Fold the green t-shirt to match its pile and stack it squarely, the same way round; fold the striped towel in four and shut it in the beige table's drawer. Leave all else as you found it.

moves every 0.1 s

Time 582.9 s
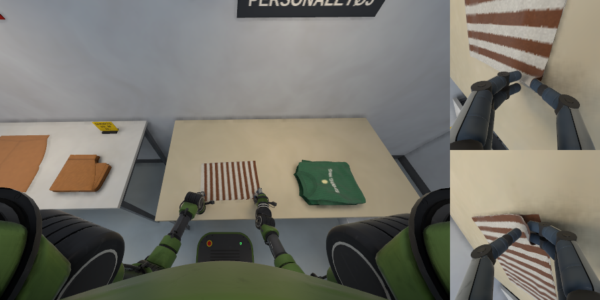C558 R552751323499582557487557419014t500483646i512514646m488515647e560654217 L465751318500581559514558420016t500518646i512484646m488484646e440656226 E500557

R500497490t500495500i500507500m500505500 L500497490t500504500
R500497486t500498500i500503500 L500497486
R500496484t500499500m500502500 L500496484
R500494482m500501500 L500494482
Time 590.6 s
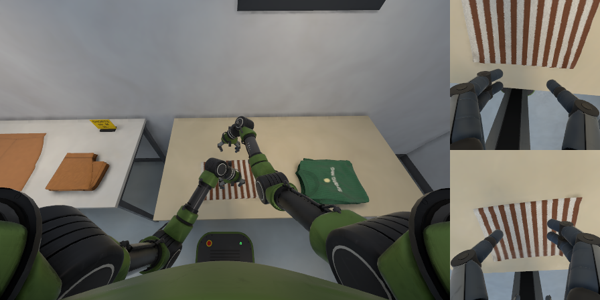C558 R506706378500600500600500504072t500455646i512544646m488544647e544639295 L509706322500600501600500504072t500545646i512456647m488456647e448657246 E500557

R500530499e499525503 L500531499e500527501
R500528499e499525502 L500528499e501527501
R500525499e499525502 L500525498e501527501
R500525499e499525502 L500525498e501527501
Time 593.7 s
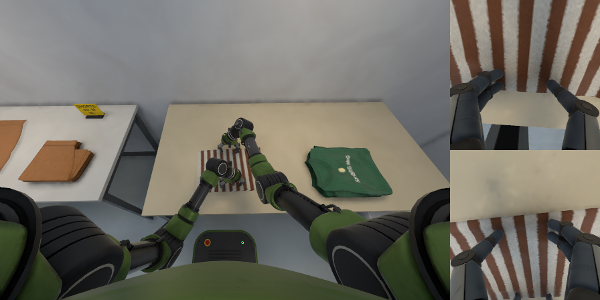C558 R506708378500600500600500505072t500455646i512544646m488544647e543640295 L510708323500600500600500504072t500545646i512456647m488456647e449658248 E500557

R500502499 L500502499
R500503499 L500503499
R500503499 L500504499
R500503499 L500504499
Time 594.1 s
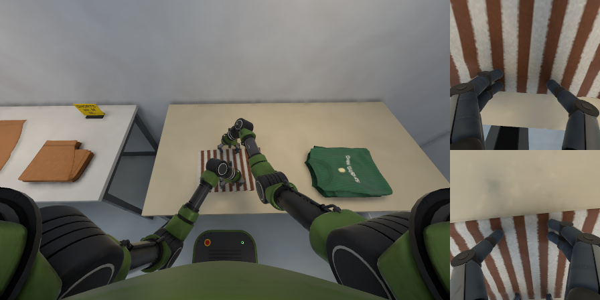C558 R506709378500600500600500505072t500455646i512544646m488544647e543640295 L510709323500600500600500504072t500545646i512456647m488456647e449658247 E500557

R500503500 L500504499
R500504500
R500505499
R500504499t500507499i500494500m500494500 Lt500493500i500505500m500506500
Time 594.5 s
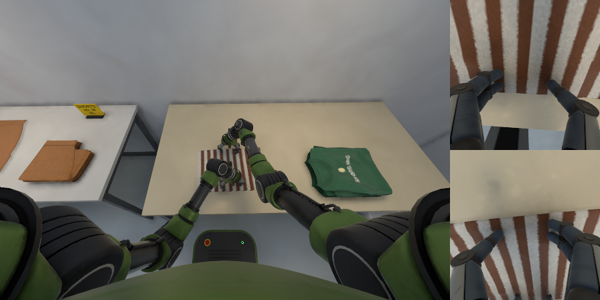C558 R506710379500600500600500505073t500455646i512544646m488544646e543640297 L510710324500600500600500504072t500545646i512456647m488456646e449658248 E500557

Rt500515498i500488499m500488499 Lt500486498i500511499m500511499
R501503499t500521497i500483499m500484499 Lt500481497i500515499m500515499
Ri500485499m500485499 Lt500484498i500514499m500514499
Ri500489499m500489499 Lt500491499i500510499m500510499
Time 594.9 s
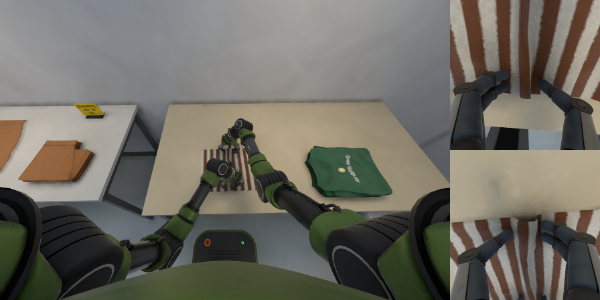C558 R506710379501600500600499505041t500473643i512531645m488531645e543640297 L510710323500600500600500504044t500528643i512468646m488467645e449658248 E500557

Rt500503500i500494500m500494500 Li500506500m500507500
Rt500498502i500500501m500500501 Lt500502501i500501501m500501501
Rt500490503i500507502m500507502 Lt500509502i500494502m500494502
Rt500486502i500511501m500511501 Lt500513502i500490501m500490501
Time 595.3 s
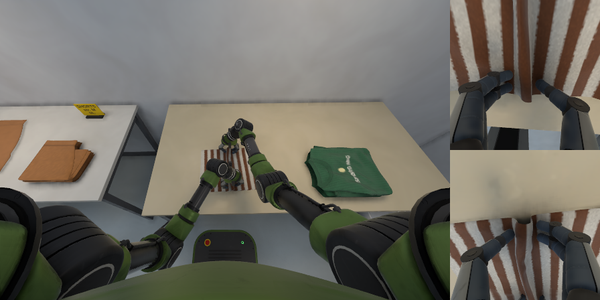C558 R506710379500600500600500505037t500473644i512527645m488527646e543640296 L510710323500600500600500504039t500527644i512472646m488472645e449658248 E500557

Rt500487501i500512501m500511501 L499502499t500512501i500490501m500490501
Rt500489501i500510501m500510501 Lt500510501i500490501m500490501
Rt500492501i500508501m500508501 Lt500507500i500492500m500492501
Rt500494501 Lt500505500m500493501
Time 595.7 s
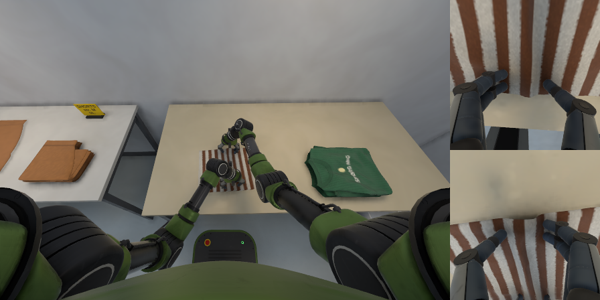C558 R506710379500600500600500505061t500460646i512538646m488538646e543640297 L510710324500600500600500504060t500540645i512463646m488463646e449658248 E500557

Rt500498500i500502500m500502500 Lt500502500i500498501m500498501
Rt500510498i500492499m500492499 Lt500490499i500508500m500506500
Rt500523495i500483497m500482497 Lt500478496i500517498m500516498
Rt500533491i500474495m500474495 Lt500468491i500525495m500524495
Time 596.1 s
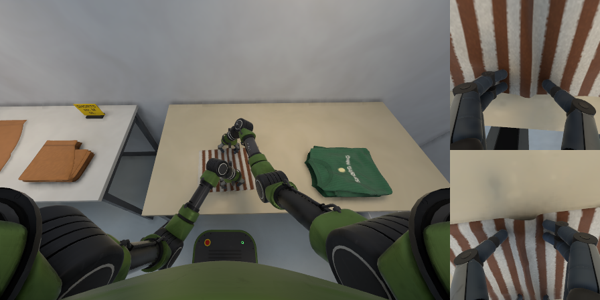C558 R506710379500600500600500505049t500467644i512533646m488533646e543640297 L510710324500600500600500504050t500533644i512466646m488466646e449658248 E500557

Rt500527492i500477495m500477495 Lt500474492i500523495m500523495
R500502498t500514497i500485498m500485498 Lt500486496i500515497m500515497
R500501498t500502502i500495501m500494501 L500501499t500499503i500506501m500506501
Rt500495505i500500503m500500503 Lt500505505i500500503m500500503
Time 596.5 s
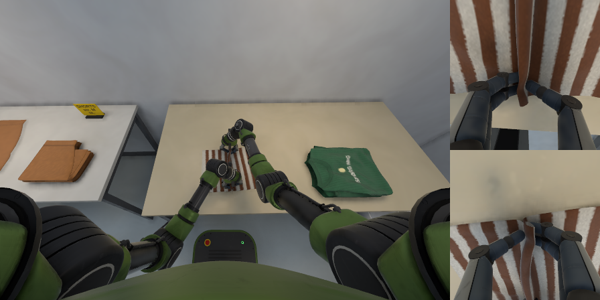C558 R506711378500600500600500505004t500491639i512512642m488512642e543640296 L510710323500600500600500504005t500509638i512488642m488488642e449658247 E500557

R500502498t500495505i500502503 L500502499t500506505i500498503m500498503
Rt500495503m500502502 L500503499
Rt500497502 Lt500504503m500498502
Rt500497502i500503502m500502502 Li500497502m500497502
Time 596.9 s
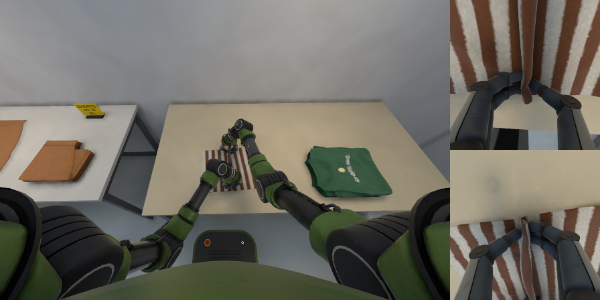C558 R506710379500600500600500505009t500486643i512512644m488513644e543640297 L510710324500600500600500504010t500514643i512487644m488487644e449658248 E500557

Rt500497502m500503502 Lt500504502
Rt500493502i500507502m500507502 L499503499t500507502i500494502m500493502
R501503498t500487502i500513502m500513502 Lt500513502i500487502m500487502
Rt500483502i500518502m500518502 Lt500517502i500483502m500482502
Rt500484502i500517502m500517502 L499503498t500516502i500483502m500483502
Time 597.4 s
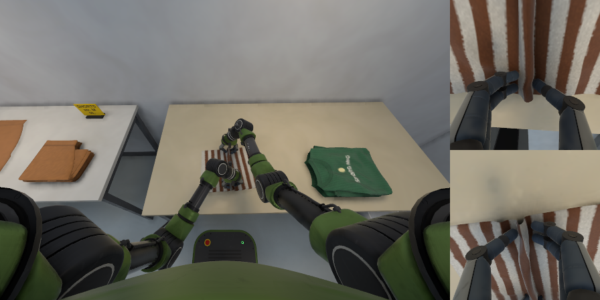C558 R506710379500600500600500505026t500477645i512521645m488521645e543640297 L510710324501600500600499504026t500523645i512480646m488480645e449658248 E500557

Rt500487501i500515501m500515501 L499503498t500513501i500485501m500485501
R501504498t500490500i500512501m500512501 Lt500509500i500487500m500488501
R501503498t500492500i500509501m500509501 L499503499t500507500i500490500m500490501
Rt500497500i500504501m500504501 Lt500503500i500496500m500495501
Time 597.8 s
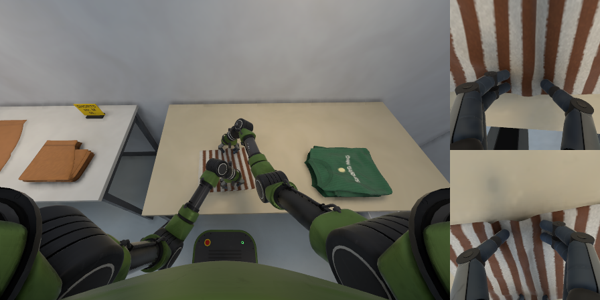C558 R506710379500600500600500505051t500464645i512533646m488533646e543640297 L510710324500600500600500504051t500535645i512466646m488468646e449658248 E500557

Rt500512498i500493499m500493499 Lt500489499i500508500m500506500
Rt500525494i500482497m500482497 Lt500476494i500519497m500516497
Rt500534488i500474493m500474493 Lt500467488i500527493m500524493
Rt500527489i500477493m500476493 L500502499t500473489i500524493m500523494
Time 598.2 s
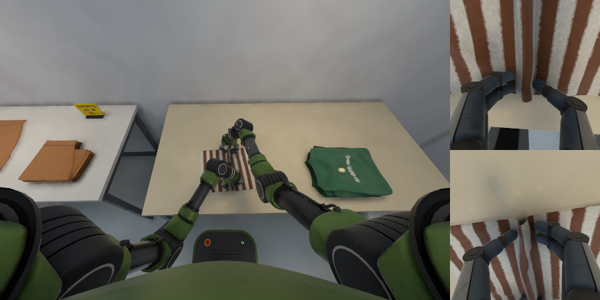C558 R507710378501600500600499505017t500485640i512519643m488519643e543640296 L509710323500600500600500504017t500515640i512481643m488481643e449658248 E500557

R500502499t500514496i500486497m500486497 Lt500487496i500514497m500514497
Rt500501503i500495501m500495501 L500500498t500500503i500504501m500504501
R500501498t500496505i500499502m500500502 L500501498t500505506i500499503m500500503
R500502498t500495504i500501502m500501502 L500503499t500506505i500498502m500498502
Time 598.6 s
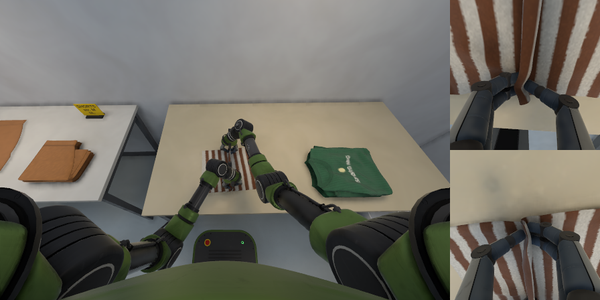C558 R507711378500600500600500505001t500492640i512511643m488511643e543640296 L510710323500600500600500504000t500507639i512490643m488490643e449658248 E500557

R500503499t500495503i500502502m500502502 L500504499t500506504i500498502m500498502
Rt500496503m500503503 Li500497502m500497502
Rt500495502i500503502m500504502 L500503499t500505503m500496503
Rt500496502m500504502 Li500496503
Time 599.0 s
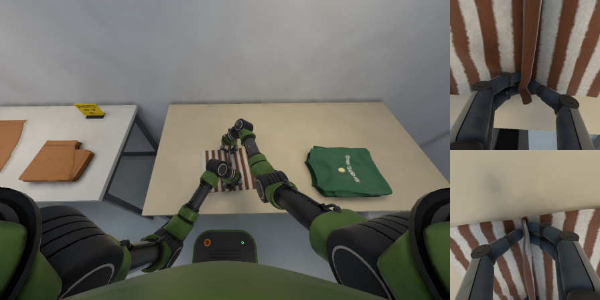C558 R507710379500600500600500505005t500489642i512512644m488511644e543640297 L510710324500600500600500504004t500511642i512490644m488489643e449658248 E500557

Rt500493502i500506502m500506502 L499503499t500507503i500494503m500494503
Rt500489503i500510503m500510503 Lt500511502i500490502m500489502
R501503498t500486503i500513503m500513503 L499503499t500514502i500487502m500486502
Rt500487502i500512502m500513502 Lt500513502i500487502m500487502
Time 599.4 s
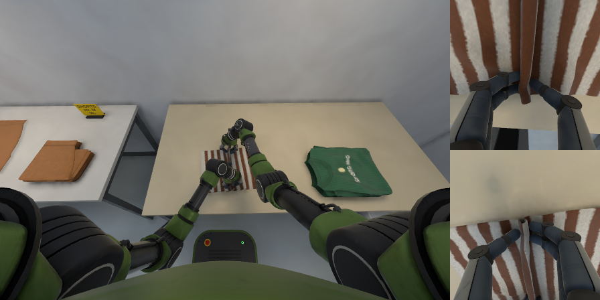C558 R506710379500600500600500505017t500482644i512517645m488516645e543640297 L510710324501600500600499504017t500518644i512484645m488484645e449658248 E500557

Rt500489502i500511502m500512502 L499503499t500511502i500488502m500488502
Rt500491501i500510501m500510501 Lt500509501i500490501m500490502
R501504498t500493501m500508501 L499503499t500507501i500491501m500491502
Rt500496501i500504501m500504501 Lt500504501i500496501m500495502
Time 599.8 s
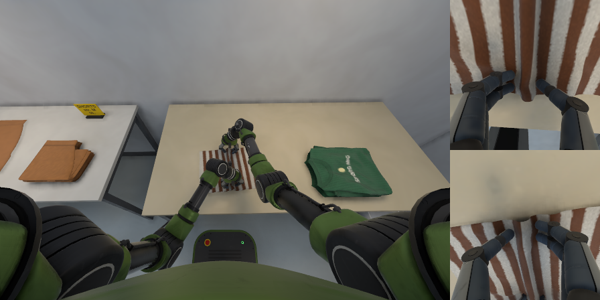C558 R506710379500600500600500505036t500473645i512526646m488526646e543640297 L510710324500600500600500504036t500528645i512474646m488475646e449658248 E500557

R501503498t500509498i500493499m500494499 L499503499t500491498i500507499m500505499
Rt500521493i500484496m500484496 Lt500478493i500517496m500515496
Rt500530487i500476492m500476492 Lt500469487i500525492m500523493
Rt500525488i500479492m500478492 L500501499t500474488i500522492m500521493
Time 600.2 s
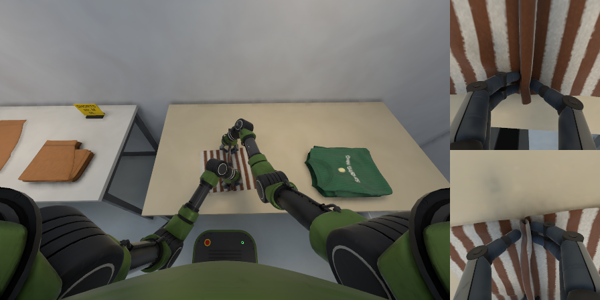C558 R507710378500600500600500505005t500490639i512513643m488513643e543640296 L509710323500600499600500504006t500510639i512487643m488487643e449658248 E500557

Rt500513495i500487496m500487496 L500500499t500487495i500514496m500513496
R500501498t500504500i500493499m500494499 L500500498t500496500i500506499m500506499
R500502499t500499503i500498501m500499501 L500502498t500501503i500502501m500502501
R500504499t500497503i500499501m500500501 L500503499t500503504i500500502m500500502
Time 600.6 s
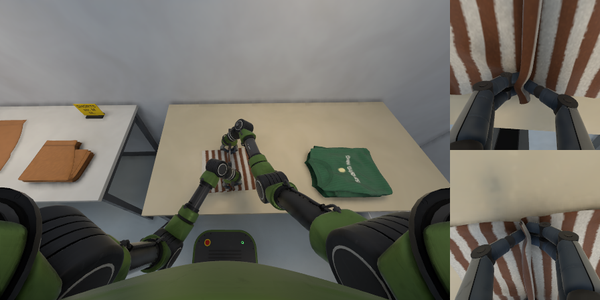C558 R507711378500600500600500505001t500492640i512510643m488510642e543640296 L509710323500600500600500504000t500506639i512491643m488490643e449658247 E500557

R500505499t500496503i500502502m500502502 Lt500505504i500499502m500499502
R500504499t500496503m500503503 Li500498502m500498502
Rt500495503i500503503m500504503 Lt500504502
R500504499i500504503 Lm500497502
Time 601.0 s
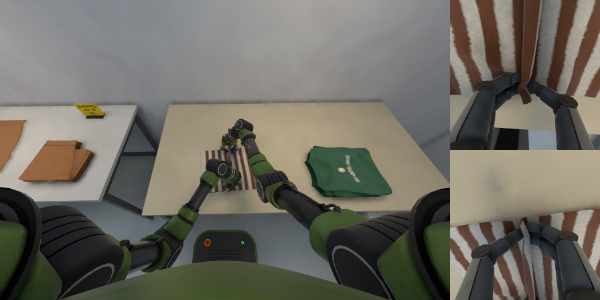C558 R507711379500600500600500505003t500490642i512510644m488510644e543640297 L510710324500600500600500504002t500510643i512491644m488490644e449658248 E500557

R501504499t500494502i500505502m500505502 Lt500505502i500496502m500496502
R501503499t500493502i500507502m500507502 L499503499t500507502i500493502m500493502
Rt500492502i500508502m500508502 Lt500509502i500491502m500491502
Rt500492502i500508502 L499503499t500509502i500490502
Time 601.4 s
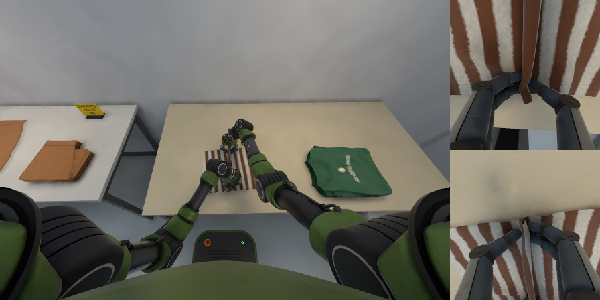C558 R507710379500600500600500505012t500485643i512514645m488514645e543640297 L510710324500600500600500504010t500515644i512487645m488487645e449658248 E500557

Rt500492503i500508503m500507503 Lt500509502i500491502m500491502
R501503498t500495502i500505502m500505502 L499503499t500504502i500496502m500495502
Rt500503500i500498500m500498500 Lt500497500i500502500m500501501
Rt500512495i500491497m500491497 L499503499t500489497i500509498m500508499
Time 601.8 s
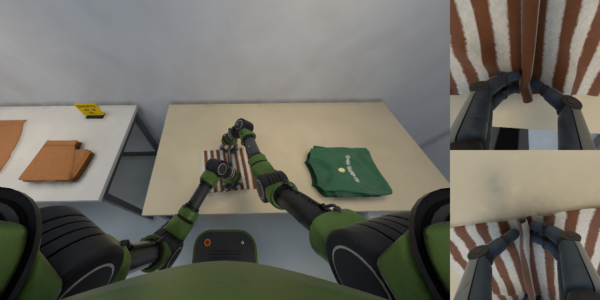C558 R507710379500600500600500505015t500483644i512515646m488516646e543640297 L510710324501600500600500504015t500517644i512485646m488484645e449658248 E500557

Rt500517492i500487495m500487495 Lt500482492i500514495m500514496
R500502498t500517492i500486495m500486495 L500502499t500481491i500516494m500515494
R500501498t500514494i500488496m500488496 Lt500488494i500511496m500510496
R500501498t500512495i500490497m500491497 L500501499t500494498i500506498m500505498
R500502498t500511495i500491497 L500502499t500497500i500504500m500503500
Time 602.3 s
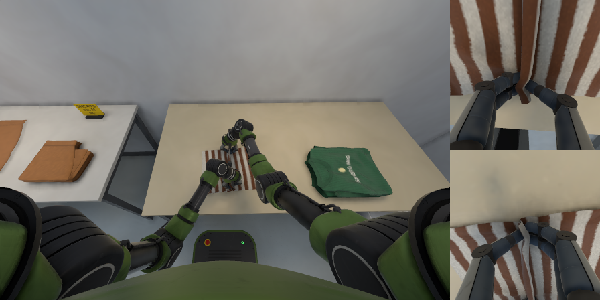C558 R507710378500600500600500505000t500492641i512508643m488508643e543640296 L509710323500600500600500504000t500507641i512493644m488492643e449658248 E500557

Rt500509497i500493498m500493498 Lt500499500i500502500m500501500
R500503499t500506498i500495499m500495499 Lt500500501i500501500m500500501
Rt500505499i500496500m500497500 Lt500501501i500500501m500499501
Rt500503500i500497500m500498500 Lt500503502i500498501m500498501
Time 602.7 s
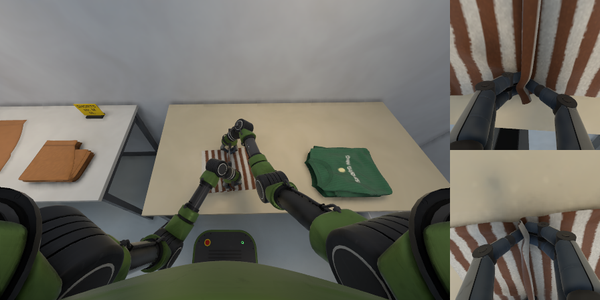C558 R507710379500600500600500505000t500491642i512508644m488508644e543640297 L510710324500600500600500504000t500508642i512492645m488491644e449658248 E500557

Rt500504499m500497500 Lt500501501i500499501m500499501
R500503499t500509497i500493498m500493498 Lt500498499i500502499m500502500
Rt500511495i500490497m500491497 Lt500493497i500505498m500505499
Rt500519489i500484493m500485493 Lt500486493i500511495m500511496
R501502499t500521488i500482492m500483492 Lt500480488i500517492m500516492
Rt500522487i500481491m500482491 Lt500479487i500518491m500517492
Lt500479487
hold
hold
R500503499
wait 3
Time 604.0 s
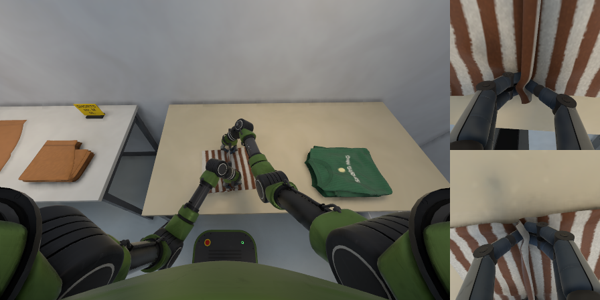C558 R507710379500600500600500505000t500492642i512507644m488507644e543640297 L509710324500600500600500504000t500507642i512494644m488493643e449658248 E500557

R500500499 L499500499
R500494499e500491501 L499494498e500491500
R500484499e500482501 L499484498e500482500
R500473499t500522486e500474501 L500474499e500474500
R500468499e500471501 L500469498e501472501
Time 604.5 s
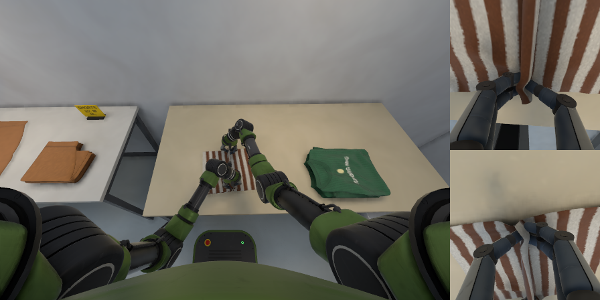C558 R507711378500600500600500505000t500492642i512507644m488506644e543640295 L509710323500600500600500504000t500507642i512494644m488493644e449658247 E500557

R500469498e500471502 L500470498e501472501
R500475499t500522487e499470503 L500475498e501472501
R500485500 L500485499
R500493500
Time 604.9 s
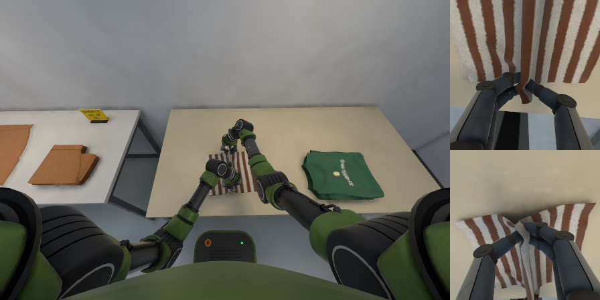C558 R507711378500600500600500505000t500492642i512507644m488506644e543640296 L509711323500600500600500504000t500507642i512494644m488493644e449658247 E500557

hold
hold
hold
hold
hold
